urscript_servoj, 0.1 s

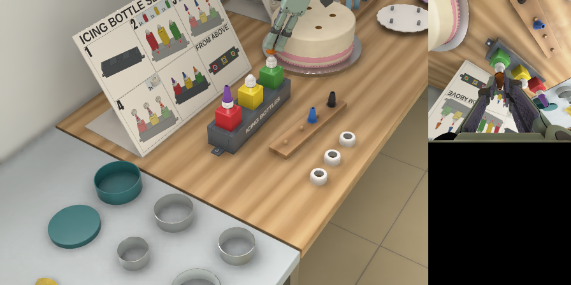R joints 48 96 -68 110 95 -91 27, 729 100 171, 27 20 -94, -60 80 0, 15. Torso joints 609. Base. Camera 176 1087 869, 45 -60 -66, -82 -56 -5
servoj([0.8372, 1.6784, -1.1826, 1.9136, 1.6504, -1.5864, 0.4697])
rq_move(223)
set_torso([0.609])
set_base([0.000, 0.000, 0.0000])

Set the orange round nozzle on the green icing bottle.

servoj([0.8419, 1.6619, -1.1967, 1.9286, 1.6321, -1.5766, 0.4735])
rq_move(229)
set_base([0.000, 0.000, -0.0001])
